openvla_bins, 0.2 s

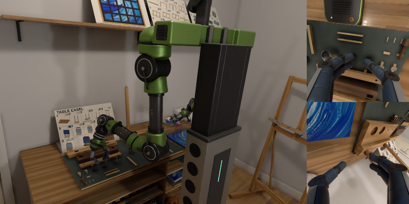R 162 155 1689, -82 55 17, -38 -29 -88, 54, tips 0 -36 146, 12 35 147, -12 35 147. L -300 336 1192, 7 92 39, -77 30 -56, 22, tips 0 20 146, 12 -19 147, -12 -19 146. Base. Camera 773, 6 -95 -29

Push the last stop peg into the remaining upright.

128 128 128 128 128 128 111 128 128 128 128 128 128 128 128 128 107 141 94 121 122 137 45 128 128 128 128 128 128 128 128 128 128 128 128
